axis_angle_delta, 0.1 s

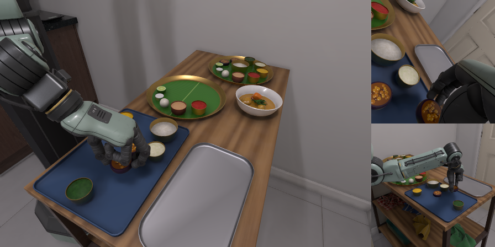R 575 -27 79, 4 -5 -100, 74 67 0, 48, tips 20 22 148, 31 88 150, 9 89 149, -13 50 71. Base. Camera 874 -172 456, -46 60 -65, 77 63 4

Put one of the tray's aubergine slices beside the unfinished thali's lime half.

position: -2.6 4.8 0.0; rotation: 0.20 0.13 0.97 2.1; gripper: 3.4; thumb: 0.0 0.5 -0.1; index: 0.0 -0.3 -0.1; middle: 0.0 -0.3 -0.1; ring: 0.0 0.1 -0.2
base: 0.0 0.0 0.0
